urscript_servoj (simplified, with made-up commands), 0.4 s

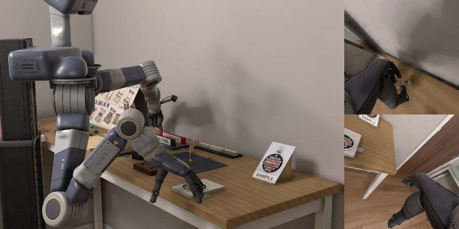R joints 96 23 -56 129 41 -103 -12, 348 -349 82, 0 0 -100, 100 0 0, 96, tips 15 -12 123, 21 106 124, 4 106 125, -13 107 122, -28 104 102. L joints 40 90 123 44 -113 -30 11, 403 776 16, 14 0 -99, -2 -100 0, 10, tips 17 -29 106, 18 -65 107, 6 -44 74, -10 -40 66, -22 -39 60. Torso joints 563. Base. Camera 218 -1556 528, 10 98 -18, 99 -11 -2
right: servoj([1.6670, 0.4075, -0.9857, 2.2538, 0.7145, -1.7923, -0.2104])
right: rq_move(0)
right: set_thumb([0.015, -0.012, 0.123])
right: set_index([0.021, 0.106, 0.124])
right: set_middle([0.004, 0.106, 0.125])
right: set_ring([-0.013, 0.107, 0.122])
right: set_little([-0.028, 0.104, 0.102])
left: servoj([0.6967, 1.5628, 2.1406, 0.7706, -1.9678, -0.5200, 0.1894])
left: rq_move(228)
left: set_thumb([0.017, -0.029, 0.106])
left: set_index([0.018, -0.065, 0.107])
left: set_middle([0.006, -0.044, 0.074])
left: set_ring([-0.010, -0.040, 0.066])
left: set_little([-0.022, -0.039, 0.060])
set_torso([0.563])
set_base([0.000, 0.000, 0.0000])

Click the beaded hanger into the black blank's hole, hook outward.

left: servoj([0.7066, 1.5166, 2.1332, 0.7321, -1.9625, -0.5110, 0.1631])
left: set_thumb([0.017, -0.029, 0.107])
left: set_index([0.018, -0.064, 0.108])
left: set_little([-0.021, -0.039, 0.059])
set_base([0.000, 0.000, 0.0004])
